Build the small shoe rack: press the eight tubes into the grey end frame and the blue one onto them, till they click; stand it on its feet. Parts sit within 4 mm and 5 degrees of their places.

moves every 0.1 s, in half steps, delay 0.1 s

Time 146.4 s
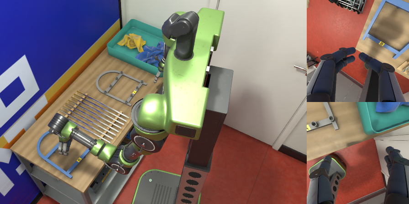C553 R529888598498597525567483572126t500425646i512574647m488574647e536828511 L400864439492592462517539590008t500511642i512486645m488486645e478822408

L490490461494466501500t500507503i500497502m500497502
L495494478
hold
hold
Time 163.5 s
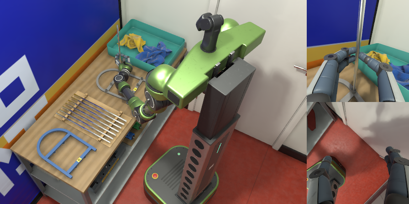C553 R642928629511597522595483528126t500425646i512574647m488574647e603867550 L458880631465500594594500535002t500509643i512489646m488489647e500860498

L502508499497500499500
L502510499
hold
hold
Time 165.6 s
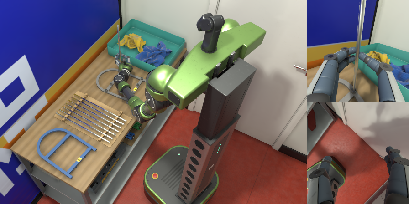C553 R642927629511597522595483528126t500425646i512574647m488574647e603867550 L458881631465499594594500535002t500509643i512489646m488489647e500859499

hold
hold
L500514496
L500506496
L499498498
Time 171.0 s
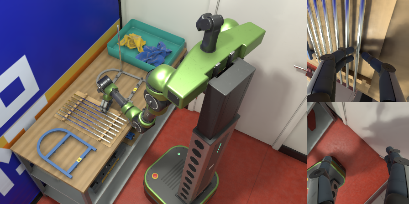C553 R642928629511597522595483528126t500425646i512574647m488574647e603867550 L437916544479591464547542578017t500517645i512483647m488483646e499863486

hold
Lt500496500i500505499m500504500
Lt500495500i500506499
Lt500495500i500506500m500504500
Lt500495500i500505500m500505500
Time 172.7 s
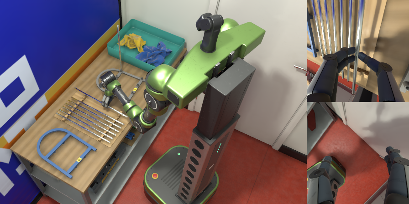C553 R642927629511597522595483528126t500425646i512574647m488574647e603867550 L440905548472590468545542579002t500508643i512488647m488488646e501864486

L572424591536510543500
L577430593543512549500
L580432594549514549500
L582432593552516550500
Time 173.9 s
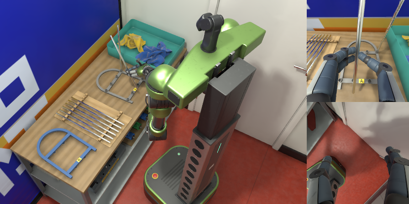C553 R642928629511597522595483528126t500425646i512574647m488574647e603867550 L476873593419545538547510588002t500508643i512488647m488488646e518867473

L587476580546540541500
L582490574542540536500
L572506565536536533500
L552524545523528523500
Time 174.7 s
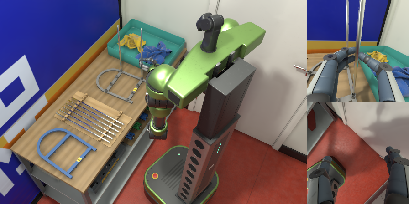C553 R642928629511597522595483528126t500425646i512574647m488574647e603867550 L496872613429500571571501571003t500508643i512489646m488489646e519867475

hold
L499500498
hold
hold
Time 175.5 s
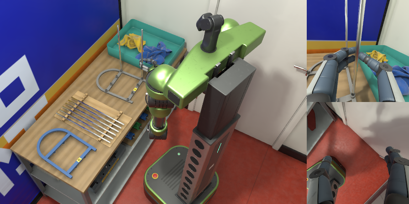C553 R642928629511597522595483528126t500425646i512574647m488574647e603867550 L496873613430500571571501570003t500508643i512489646m488489646e519867475

L500474496500510500500
L500478496500510500500t500474485m500529483
L500484496500510500500
L498492496500510500500
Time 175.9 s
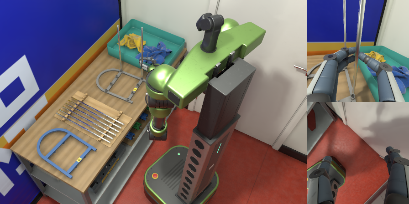C553 R642928629511597522595483528126t500425646i512574647m488574647e603867550 L496869613433500575575501567003t500509643i512489646m488489646e519867474

L498496496500512500500
L498502496500512500500
L498506496500514500500
L498512494500516500500
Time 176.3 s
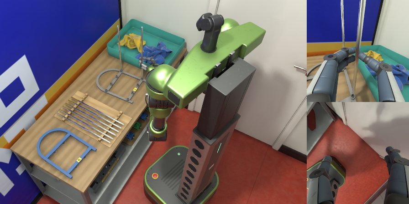C553 R642928629511597522595483528126t500425646i512574647m488574647e603867550 L496869613438501578578501562003t500509643i512489646m488489646e518868472

L498514496502518499500
L498516496503520501500
L498516494503520501500
L499510494503516501500
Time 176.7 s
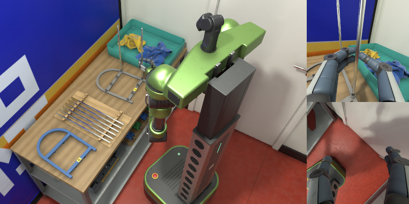C553 R642928629511597522595483528126t500425646i512574647m488574647e603867550 L496872613446501584584501554003t500509643i512489646m488489646e518868471

hold
L501500497
hold
L499498498
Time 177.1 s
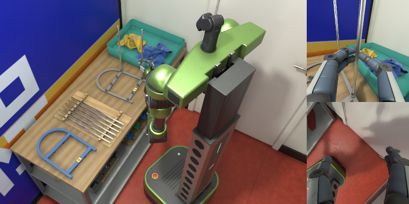C553 R642928629511597522595483528126t500425646i512574647m488574647e603867550 L496873613450500587587501550003t500509643i512489646m488489646e518868470

hold
L498500496
L499510494502500499500
L499524492504500498500t500474486i500530482
L499536494
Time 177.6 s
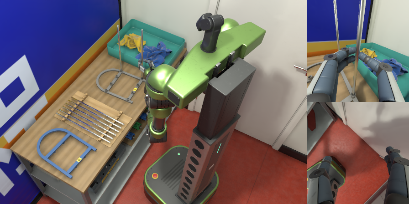C553 R642928629511597522595483528126t500425646i512574647m488574647e603867550 L496874613450500587587500550003t500509643i512489646m488489646e518868470

L499542494
L500542496
L502540495499500498500
L500528496t500472484i500528483
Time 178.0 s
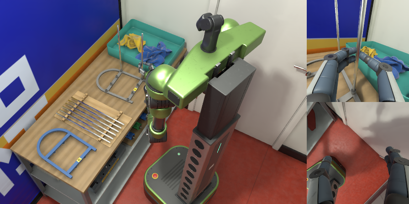C553 R642928629511597522595483528126t500425646i512574647m488574647e603867550 L496880613450498587587499550003t500510645i512490646m488490645e518868470

hold
L499516494497500499500t500469479i500526486m500525487
L500508496
L499500498497500499500
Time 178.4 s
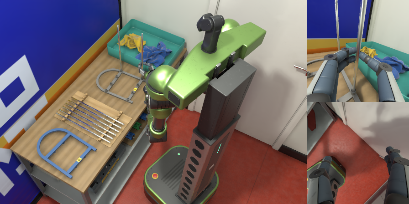C553 R642927629511597522595483528126t500425646i512574647m488574647e603867550 L496880613450498587587499550003t500510644i512490646m488489646e518868471

L498492496
L498492496
L498492496
hold
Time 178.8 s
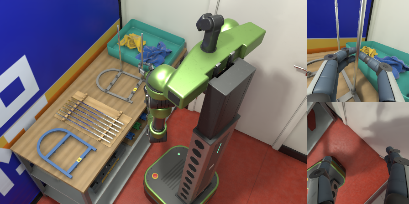C553 R642928629511597522595483528126t500425646i512574647m488574647e603867550 L496880613450499587587499550003t500509644i512489646m488489646e518868470

hold
hold
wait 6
L501500497t500482491i500516493m500515494
L501504497t500498500i500502500m500502500
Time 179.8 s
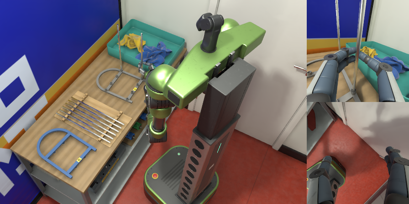C553 R642928629511597522595483528126t500425646i512574647m488574647e603867550 L495880613450499587587499550003t500509644i512489646m488489646e518868470

Lt500501500i500499500m500499500
L501502493t500502500i500498500m500498500
L507500482t500503499i500497499m500497499
L514502466
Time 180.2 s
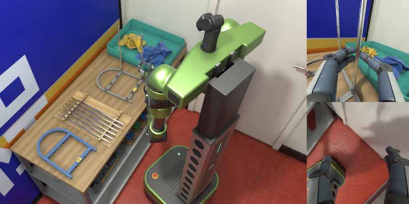C553 R642928629511597522595483528126t500425646i512574647m488574647e603867550 L496880612450499587587499550008t500512645i512487647m488487647e518868470

L509510440495502493500
L496520419489504485500t500502500i500498500
L472532403481506476500t500503501m500499500
L449540398473506468500
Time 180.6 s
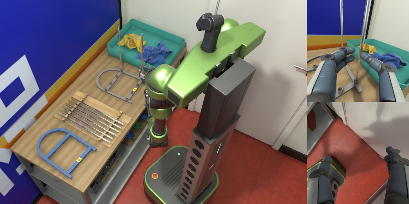C553 R642928629511597522595483528126t500425646i512574647m488574647e603867550 L496882604452504587587497548012t500515644i512485646m488485646e519868463

L426544403464504461500t500502501
L409546411455500456500m500499501
L398544415447494458500
L395542417440488461500
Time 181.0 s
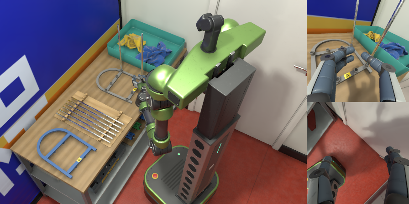C553 R642927629511597522595483528126t500425646i512574647m488574647e603867550 L485889589458530586587488547016t500517645i512484646m488484646e522867452

L395536419436482467500t500501500
L399532422434476472500
L404526424432474475500
L411520425431472477500
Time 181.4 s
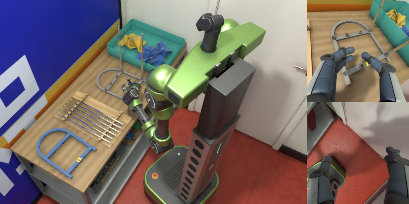C553 R642928629511597522595483528126t500425646i512574647m488574647e603867550 L469896577460563566581491558017t500517645i512484646m488483647e524867455

L414516426434470478500
L419512428434468478500
L422510429435466480500
L423510428437466479500
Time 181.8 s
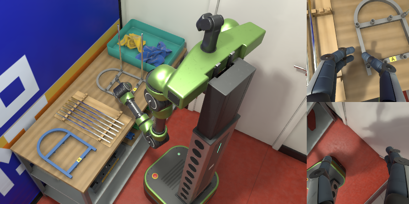C553 R642928629511597522595483528126t500425646i512574647m488574647e603867550 L456900564461586533571505571017t500518645i512484646m488484647e518868465

L427514427437464479500
L428516424437464481500
L433518424440464482500
L439520428444466485500
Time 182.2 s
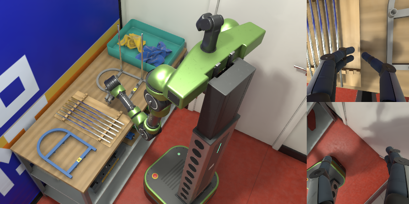C553 R642928629511597522595483528126t500425646i512574647m488574647e603867550 L444903552468595494558524578017t500518645i512484646m488484647e508866476

L451518441453470487500
L464512452466478491500
L478506470479486496500
hold
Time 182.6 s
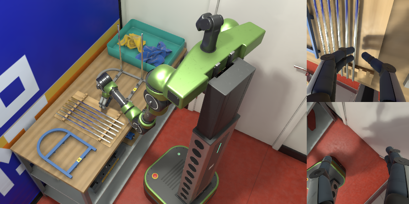C553 R642928629511597522595483528126t500425646i512574647m488574647e603867550 L437906542478592467548540579017t500518645i512484646m488484647e499864484

hold
hold
hold
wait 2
L500500500
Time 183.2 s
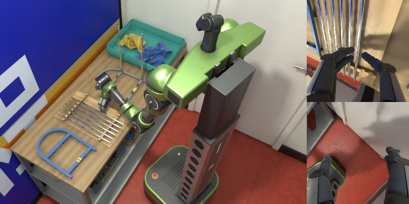C553 R642928629511597522595483528126t500425646i512574647m488574647e603867550 L436906541479591464546542578017t500518645i512484646m488484647e498863486

L500502500
hold
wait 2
L499510492
L496522486
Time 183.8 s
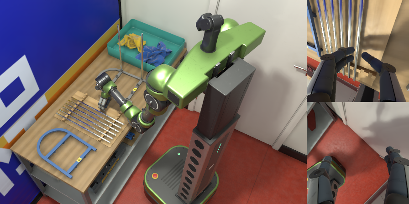C553 R642928629511597522595483528126t500425646i512574647m488574647e603867550 L436906541479591464546542578017t500518645i512484646m488484647e498863486

L494536481
L491544478
L491544478
L491538480
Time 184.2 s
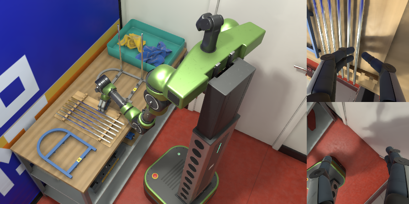C553 R642928629511597522595483528126t500425646i512574647m488574647e603867550 L435911539479591464546542578017t500518645i512484646m488484647e499864484

L496526485
hold
hold
hold
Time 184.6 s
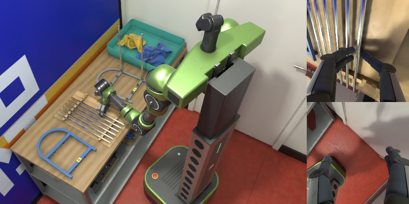C553 R642927629511597522595483528126t500425646i512574647m488574647e603867550 L434916537479591464546542578017t500518645i512484646m488484647e499864483

L499500498
hold
Lt500497500i500504500m500505499
Lt500496500m500506499
Li500504500m500505500
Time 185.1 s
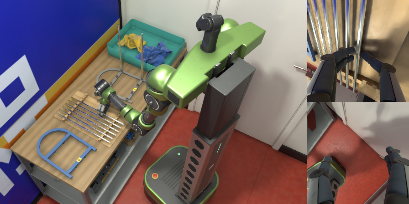C553 R642928629511597522595483528126t500425646i512574647m488574647e603867550 L434916537479591464546542578014t500516645i512485646m488485647e499864483

Lt500496500i500505500m500504500
Lt500496500m500499500
Lt500496500i500501500
Lt500489495i500509496m500510496
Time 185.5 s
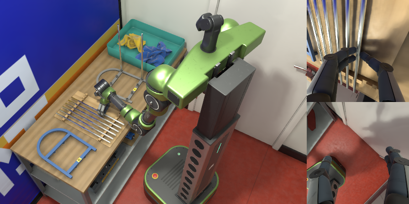C553 R642928629511597522595483528126t500425646i512574647m488574647e603867550 L434916537479591464546542578007t500513645i512489647m488488647e499864483

Lt500477487i500520490m500521491
L501496497t500469479i500528484m500528485
L502482499t500471480
L502464504503502501500i500528484m500528485
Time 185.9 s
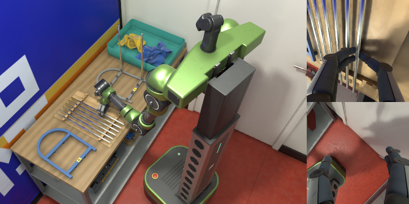C553 R642928629511597522595483528126t500425646i512574647m488574647e603867550 L434916537479591464546542578003t500509643i512489646m488489646e499864483

L502442521512510502500t500473482i500529484
L505426541524518500500
L506416565538528501500
L508414584547534504500
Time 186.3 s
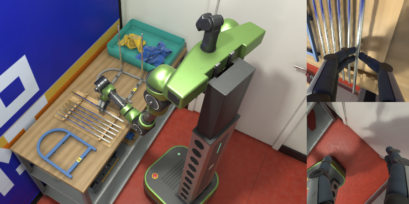C553 R642928629511597522595483528126t500425646i512574647m488574647e603867550 L434907541476593472550537578003t500509643i512489646m488489646e499864483

L509420592553538508500
L511426596559540511500
L512432595561538515500
L512434595563538519500
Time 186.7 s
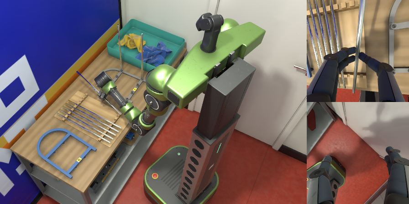C553 R642928629511597522595483528126t500425646i512574647m488574647e603867550 L435895557470595505565517574003t500509643i512489646m488489646e499864483

L513436597563536521500
L513436597564536523500
L514438598564534523500
L518442599562532523500t500473484
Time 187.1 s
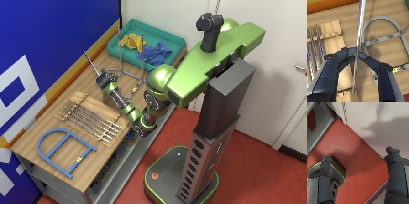C553 R642928629511597522595483528126t500425646i512574647m488574647e603867550 L437885573465584542578502563003t500509643i512489646m488489646e501865481

L521446600563530525500
L526448600564528527500
L530454600566524528500
L532458599565520531500
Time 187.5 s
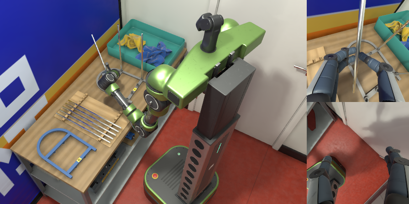C553 R642928629511597522595483528126t500425646i512574647m488574647e603867550 L441876590465559572588494548003t500509643i512489646m488489646e503865481

L536464600567516534500
L540470598564512538500
L540486594559510536500
L538502584551506533500
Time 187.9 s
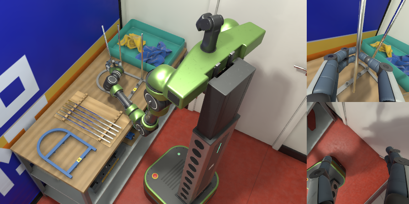C553 R642928629511597522595483528126t500425646i512574647m488574647e603867550 L446870607465523591593496537003t500509643i512489646m488489646e504865482

L527520558536504524500
L516530532i500529483
L507526510509500507500
L503516501
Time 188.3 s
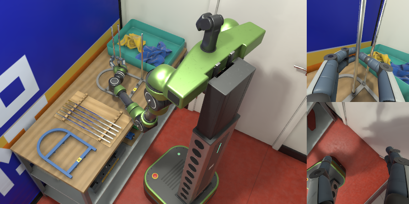C553 R642928629511597522595483528126t500425646i512574647m488574647e603867550 L451872617465502594594500535003t500509643i512489646m488489646e503864487

hold
hold
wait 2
Lt500474484m500529484
hold
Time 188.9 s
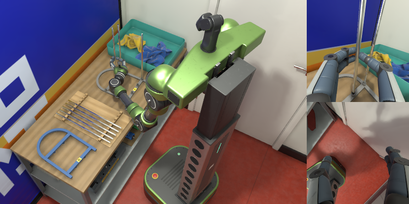C553 R642928629511597522595483528126t500425646i512574647m488574647e603867550 L451874617465500594594500535003t500509643i512489646m488489646e502863488

L500496496
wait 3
L497512499
L497526499
L497538499
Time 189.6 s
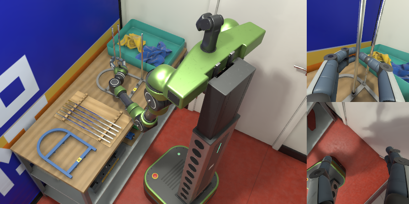C553 R642928629511597522595483528126t500425646i512574647m488574647e603867550 L451874617465500594594500535003t500509643i512490646m488490646e502863488

L499542498
L498542496499500498500t500474485i500530482
L500540496
L500528496
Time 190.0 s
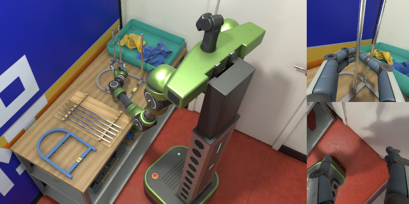C553 R642928629511597522595483528126t500425646i512574647m488574647e603867550 L450880617465500594594500535003t500509643i512490646m488490646e502863489

L502524495497500499500
L500514496
L499506498497500499500t500471481i500526486m500527486
L499498498
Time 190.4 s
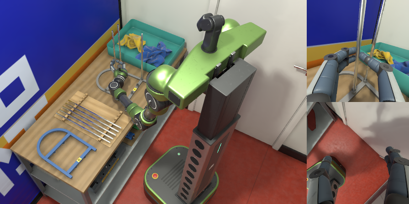C553 R642928629511597522595483528126t500425646i512574647m488574647e603867550 L450881617465499594594500535003t500510643i512490646m488490646e501863490

L499492498
hold
L498492496
L500492496
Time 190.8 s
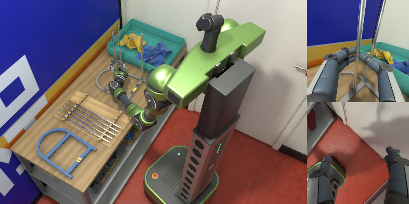C553 R642928629511597522595483528126t500425646i512574647m488574647e603867550 L450880617465501594594500535003t500509643i512489646m488489646e501863489

hold
hold
hold
hold
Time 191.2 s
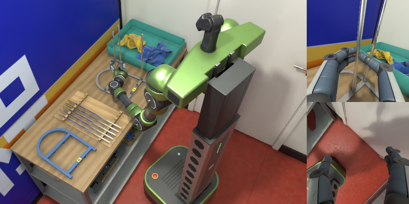C553 R642927629511597522595483528126t500425646i512574647m488574647e603867550 L450880617465501594594500535003t500509643i512489646m488489646e501863489

L499502498t500485492i500514493m500515493
L501506497t500501500i500501500m500501500
Lt500501500i500499500m500499500
L502502495t500502500i500497500m500497500
L507500480t500502500m500497500
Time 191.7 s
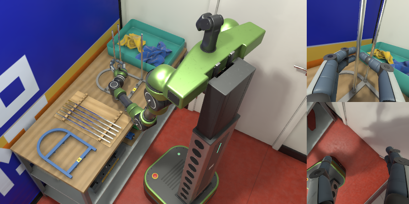C553 R642928629511597522595483528126t500425646i512574647m488574647e603867550 L450880617465501594594500535006t500511643i512488647m488488647e501863489

L509502461499500498500
L504508433488498492500i500499500
L493516412475496487500t500501501i500498500m500498500
L477528397459492476500t500502501i500498500
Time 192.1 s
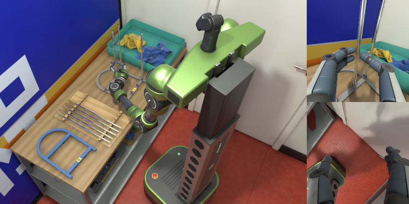C553 R642928629511597522595483528126t500425646i512574647m488574647e603867550 L451881613465502594594500535010t500513643i512486647m488485647e504864485

L463536389446488471500t500503502i500498500
L455538391440482467500t500503501
L453538392436478467500
L455536395434474468500
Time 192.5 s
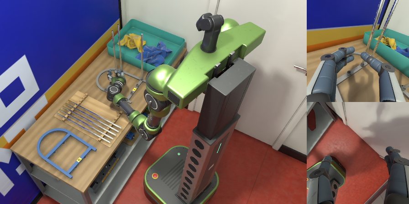C553 R642927629511597522595483528126t500425646i512574647m488574647e604867550 L447887597463530588592497540015t500516645i512484647m488484647e508867476

L457534394435470469500t500501500
L461532395435468471500
L465530393435464471500
L470526395434464474500
